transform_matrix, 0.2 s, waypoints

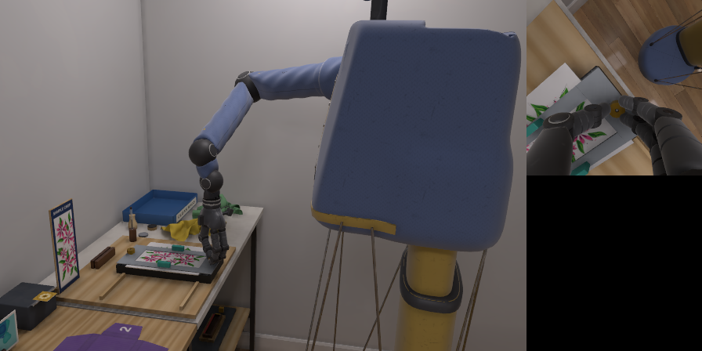R 549 -133 78, 0 0 -100, -82 58 0, 12, tips 0 -17 175, 15 16 177, -15 19 178. Base. Camera -33 1207 778, 28 -92 -27, -95 -30 2
matrix: -0.576 -0.817 -0.001 0.549 -0.817 0.576 0.003 -0.133 -0.002 0.003 -1.000 0.078; gripper: 0.012; thumb: 0.000 -0.017 0.175; index: 0.015 0.016 0.177; middle: -0.015 0.019 0.178
base: 0.000 0.000 0.000

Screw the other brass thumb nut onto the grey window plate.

matrix: -0.768 -0.640 -0.001 0.550 -0.640 0.768 0.005 -0.133 -0.002 0.004 -1.000 0.078; gripper: 0.000; thumb: 0.000 0.008 0.161; index: 0.015 -0.002 0.168; middle: -0.015 -0.006 0.167
